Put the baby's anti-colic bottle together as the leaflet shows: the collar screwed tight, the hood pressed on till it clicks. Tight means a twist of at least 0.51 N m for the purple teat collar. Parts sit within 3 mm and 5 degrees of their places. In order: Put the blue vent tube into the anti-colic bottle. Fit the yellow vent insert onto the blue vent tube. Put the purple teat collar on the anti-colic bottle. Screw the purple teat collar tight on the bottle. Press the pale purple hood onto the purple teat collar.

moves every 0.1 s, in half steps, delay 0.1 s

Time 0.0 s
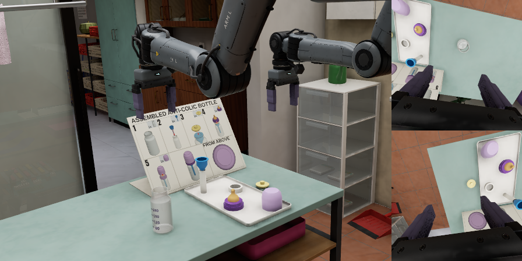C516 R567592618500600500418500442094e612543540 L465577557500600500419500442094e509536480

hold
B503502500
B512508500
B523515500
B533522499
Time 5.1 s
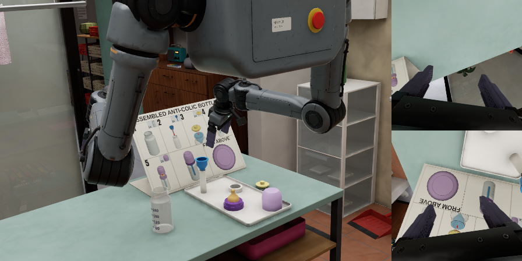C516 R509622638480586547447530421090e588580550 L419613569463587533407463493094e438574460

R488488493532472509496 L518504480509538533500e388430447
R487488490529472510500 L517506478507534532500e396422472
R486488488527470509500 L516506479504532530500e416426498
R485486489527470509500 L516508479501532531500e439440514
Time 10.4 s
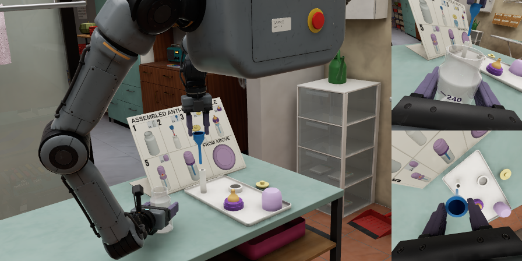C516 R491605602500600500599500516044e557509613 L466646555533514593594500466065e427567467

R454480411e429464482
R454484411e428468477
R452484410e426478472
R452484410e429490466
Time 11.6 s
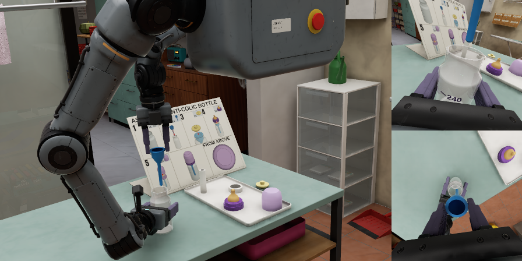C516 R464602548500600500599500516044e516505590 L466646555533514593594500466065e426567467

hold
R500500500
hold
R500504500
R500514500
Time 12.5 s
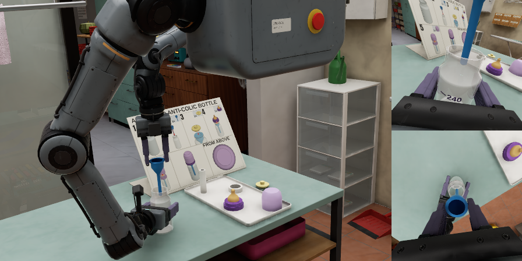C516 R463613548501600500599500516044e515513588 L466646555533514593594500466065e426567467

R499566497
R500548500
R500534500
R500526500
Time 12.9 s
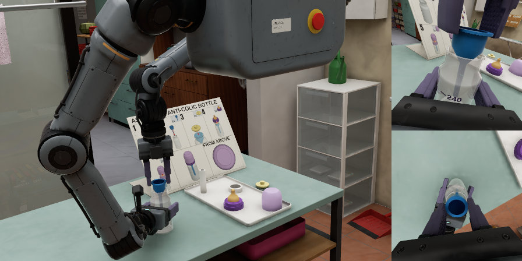C516 R463626547500600500599500516044e514520585 L466646555533514593594500466065e426567467

R500522500502500501516e496506491
R500512500
hold
hold
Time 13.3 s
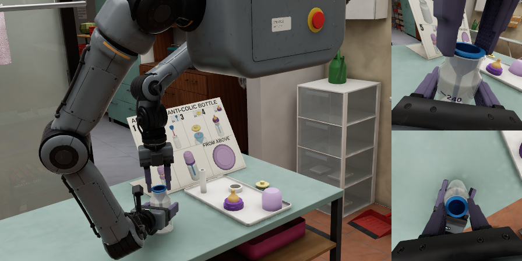C516 R463630547500600500599500516044e514520583 L466646555533514593594500466065e427567467

hold
R500500500
hold
hold
hold
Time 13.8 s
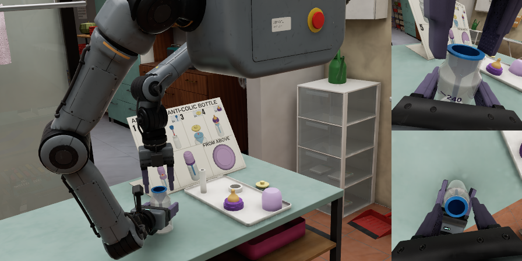C516 R463630547500600500599500516060e514521583 L466646555533514593594500466065e427567467

R502486501
R509472508500500500497
R532468528
R558472547
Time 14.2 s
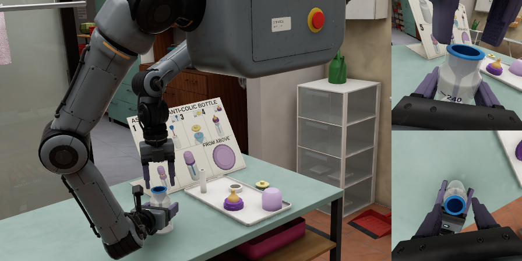C516 R466625550500600501599500516060e516517588 L466646555533514593594500466065e427567467

R576482560
R584496567
R586504568498500499495e576484557
R586508568498500499492e579482552
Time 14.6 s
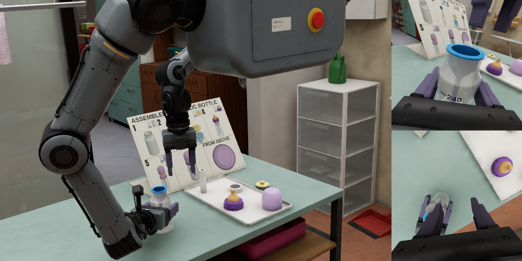C516 R484623564500600500599500516052e533513602 L466646555533514593594500466065e427567467

R587512569
R587518569500500500497
R586524568
R584530567500500500497
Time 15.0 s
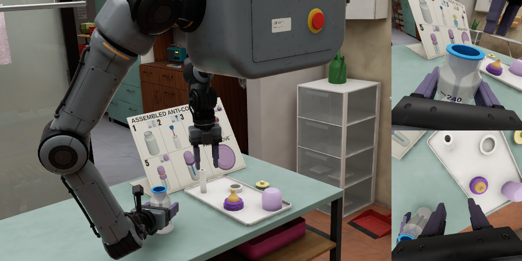C516 R503627579499600500599501516046e552512611 L466646555533514593594500466065e426567467

R583536564e596518518
R581538563501500498497e598528510
R580540565e600532502
R582540566500500500500e594526497
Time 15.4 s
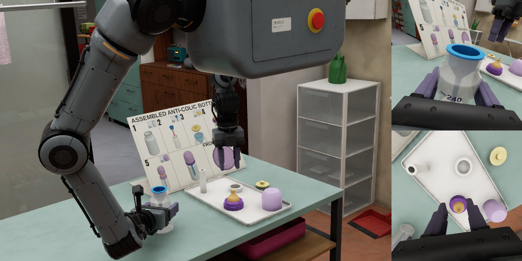C516 R519634592500600500599500516040e568515614 L466646555533514593594500466065e426567467

R583540564e579512495
R579540564500500500495e568506493
R575538562e562512489
R569534556e562518485
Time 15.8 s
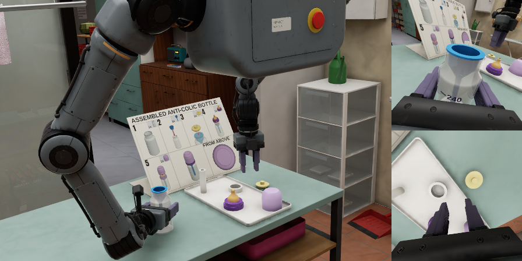C516 R539644608500600500599500516035e590520612 L466646555533514593594500466065e427567467

R552524542
R532516525
R512506511
R503502502
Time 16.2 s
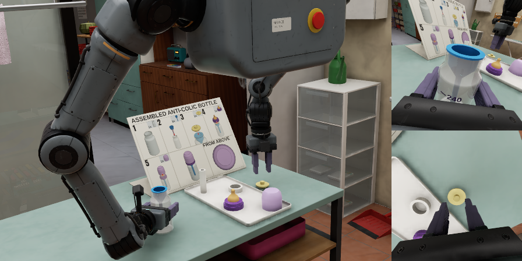C516 R547648614500600500599500516035e596521610 L466646555533514593594500466065e427567467

hold
hold
R498514499
R498528499
R497536498
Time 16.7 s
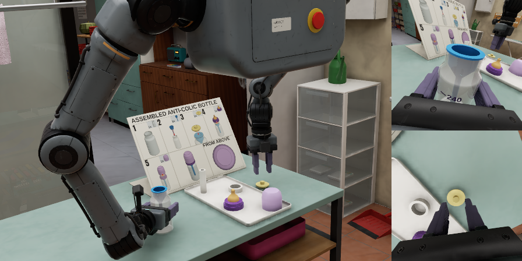C516 R547650614500600500599500516035e594523610 L466646555533514593594500466065e427567467

R498540499500500500488
R498534499
R500524500
R500512500
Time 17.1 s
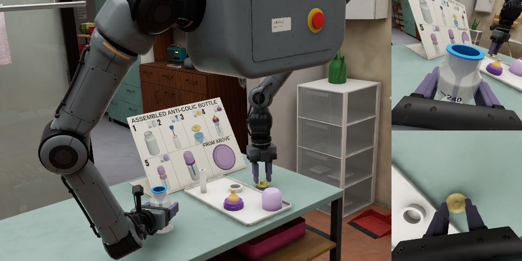C516 R547658614501600500599499516025e591528609 L466646555533514593594500466065e427567467

hold
hold
R500500500500500500485
hold
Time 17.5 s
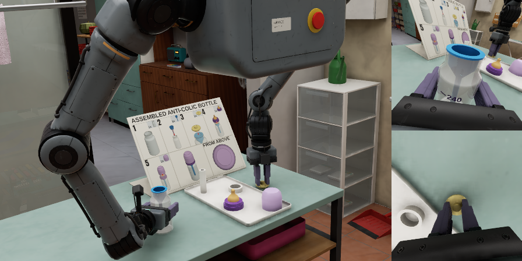C516 R547659614500600500599500516016e591529609 L466646555533514593594500466065e427567467

hold
hold
R500498500
R500486500
R498472499
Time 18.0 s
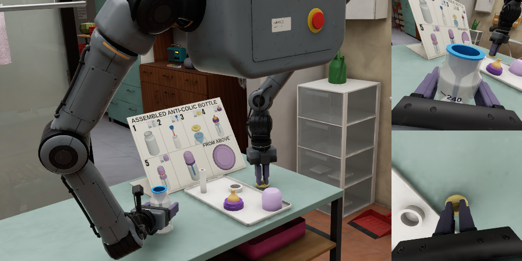C516 R547658614500600500599500516014e591528609 L466646555533514593594500466065e427567467

R484454488
R466440476
R446446457
R429460443e457492510
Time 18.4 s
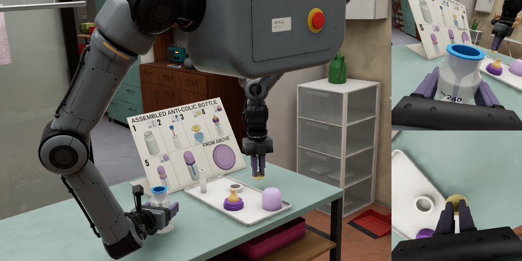C516 R540646608500600500599500516014e592523611 L466646555533514593594500466065e427567467

R420466435e442500508
R420466438e441502506
R423466437e436504503
R422466439e431504500
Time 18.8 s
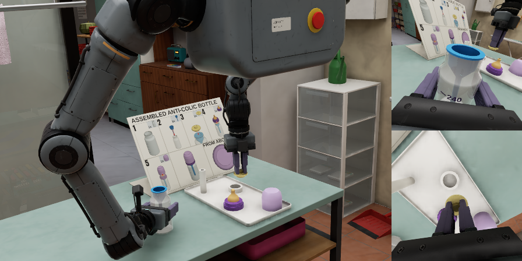C516 R522639594500600500599500516014e578523612 L466646555533514593594500466065e427567467

R422466439e426504497
R422466439e423502493
R423466437e419502488
R423466437e417498484
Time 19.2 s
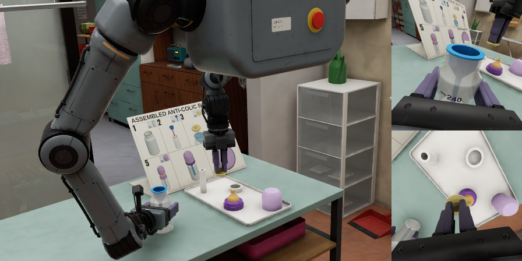C516 R505631581500600500599500516014e561524610 L466646555533514593594500466065e427567467

R422466439
R420464438
R421468436
R420474438
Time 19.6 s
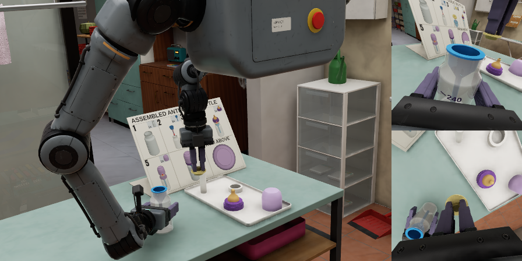C516 R488623567500600500599500516014e543524604 L466646555533514593594500466065e427567467

R420482438e416498454
R420492435e409486445
R424500440e416486442
R432506445502500501500e435498444
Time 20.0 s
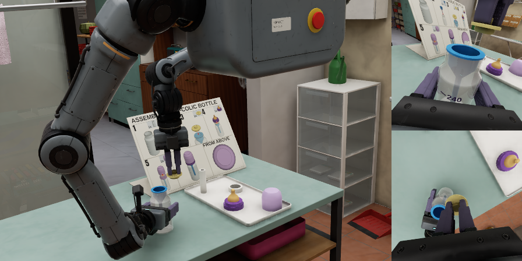C516 R470621553501600500599499516014e523522593 L466646555533514593594500466065e427567467

R453512461
R475514479
R491510492
hold
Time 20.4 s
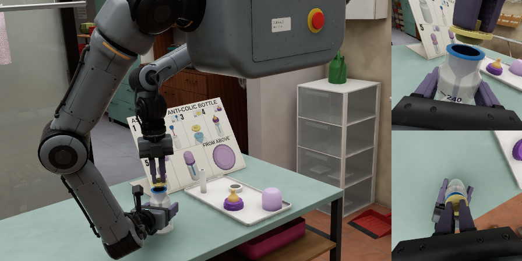C516 R463624547500600500599500516014e517524586 L466646555533514593594500466065e426567467

hold
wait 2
R500506500
R502512501
R502514501
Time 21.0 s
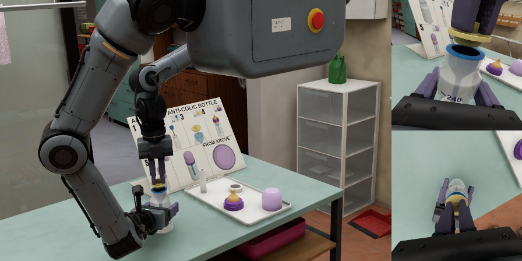C516 R463624547500600500599500516014e517524586 L466646555533514593594500466065e427567467

R500512500
R500512500
R500510500500500500518
R500506500
